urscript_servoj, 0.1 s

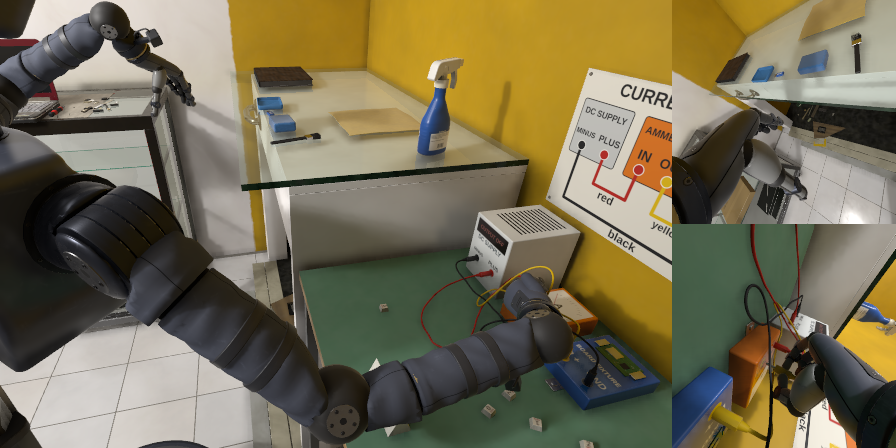R joints 12 48 35 61 86 -58 -141, 540 -718 81, 75 -54 -39, 56 83 -7, 1, tips 19 35 106, 19 56 107, 7 45 62, -10 43 56, -22 42 51. L joints 100 49 -68 108 74 -97 55, 538 206 338, 0 0 -100, -100 0 0, 96, tips 15 12 123, 21 -106 124, 4 -106 125, -13 -107 122, -28 -104 102. Torso joints 702. Camera -150 -615 599, 76 39 -52, 47 -88 2
servoj([0.2092, 0.8312, 0.6083, 1.0612, 1.5016, -1.0056, -2.4574]) # right
rq_move(253) # right
set_thumb([0.019, 0.035, 0.106]) # right
set_index([0.019, 0.056, 0.107]) # right
set_middle([0.007, 0.045, 0.062]) # right
set_ring([-0.010, 0.043, 0.056]) # right
set_little([-0.022, 0.042, 0.051]) # right
servoj([1.7510, 0.8525, -1.1800, 1.8791, 1.2924, -1.6876, 0.9513]) # left
rq_move(0) # left
set_thumb([0.015, 0.012, 0.123]) # left
set_index([0.021, -0.106, 0.124]) # left
set_middle([0.004, -0.106, 0.125]) # left
set_ring([-0.013, -0.107, 0.122]) # left
set_little([-0.028, -0.104, 0.102]) # left
set_torso([0.702])

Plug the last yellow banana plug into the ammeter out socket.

servoj([0.2078, 0.8252, 0.6092, 1.0583, 1.5009, -0.9983, -2.4745]) # right
rq_move(255) # right
set_thumb([0.019, 0.041, 0.104]) # right
set_index([0.020, 0.050, 0.103]) # right
set_ring([-0.011, 0.043, 0.055]) # right
